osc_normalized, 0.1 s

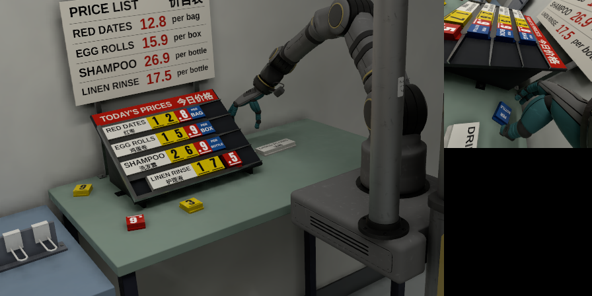R 604 2 79, 9 -2 -100, 61 79 4, 54, tips 13 6 104, 17 72 106, 3 73 105. Base. Camera -681 858 574, 81 -48 -34, -54 -84 -7

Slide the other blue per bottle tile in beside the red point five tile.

[0.032, 0.023, -0.068, 0.012, 0.023, 0.050, -0.35, 0.000, 0.000, 0.000, 0.000, 0.000, 0.000, 0.000, 0.000, 0.000, 0.000, 0.000, 0.000]
